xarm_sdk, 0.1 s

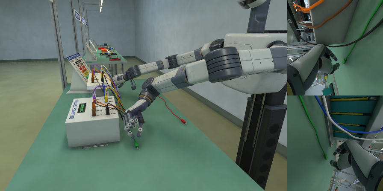R 670 -535 46, 4 -78 -63, 100 5 0, 11, tips 15 28 125, 15 65 126, 6 43 74, -10 41 66, -22 39 59. L 665 150 46, 0 71 -70, -100 -1 0, 1, tips 16 -35 123, 16 -59 124, 6 -43 73, -10 -40 65, -21 -39 59. Camera 781 760 421, -22 -92 -33, -97 24 0
right.set_servo_cartesian([669.7, -534.8, 46.2, -179.8, 51.1, 93.1])
right.set_gripper_position(94)
right.move_thumb(15.2, 28.5, 124.5)
right.move_index(15.3, 65.1, 126.0)
right.move_middle(6.2, 43.2, 73.8)
right.move_ring(-9.5, 40.6, 65.9)
right.move_little(-21.5, 39.0, 59.3)
left.set_servo_cartesian([664.8, 149.9, 46.2, -179.9, 45.5, -89.5])
left.set_gripper_position(6)
left.move_thumb(15.7, -35.3, 122.8)
left.move_index(16.3, -58.5, 123.9)
left.move_middle(6.4, -43.4, 73.1)
left.move_ring(-9.6, -40.3, 65.1)
left.move_little(-21.4, -39.2, 58.6)

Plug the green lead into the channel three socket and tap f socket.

right.set_servo_cartesian([669.7, -534.7, 46.2, -179.8, 51.1, 93.1])
right.set_gripper_position(93)
right.move_thumb(15.0, 28.4, 124.4)
right.move_index(15.1, 64.8, 125.9)
right.move_middle(6.3, 43.1, 73.8)
right.move_ring(-9.6, 40.6, 65.5)
right.move_little(-21.1, 39.4, 59.1)
left.set_servo_cartesian([664.6, 150.0, 46.2, -179.9, 45.4, -89.5])
left.set_gripper_position(91)
left.move_thumb(15.0, -28.7, 124.6)
left.move_index(15.5, -64.7, 125.5)
left.move_middle(6.4, -43.5, 74.3)
left.move_ring(-9.6, -40.5, 66.4)
left.move_little(-21.2, -39.3, 58.5)
